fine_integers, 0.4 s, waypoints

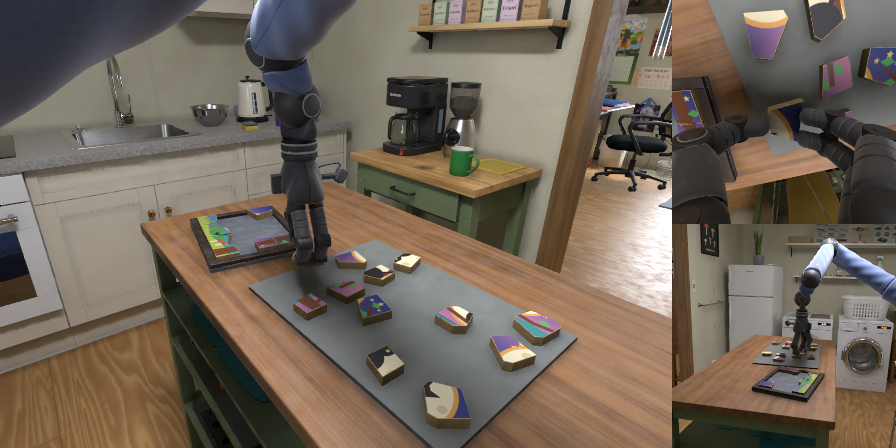R 641 -45 62, -1 -3 -100, -36 -93 3, 33, tips 0 -28 158, 15 28 160, -15 27 160. Base. Camera 259 -583 403, 60 70 -39, 76 -65 0
64102,-4456,6177,30600,-5766,-35,3325,0,-2830,15836,1517,2759,16012,-1517,2731,15999,0,0,0

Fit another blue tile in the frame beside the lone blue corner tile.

67227,5399,6180,30966,3735,183,3015,0,-2644,15751,1517,2632,15981,-1517,2611,15966,-5,6,3
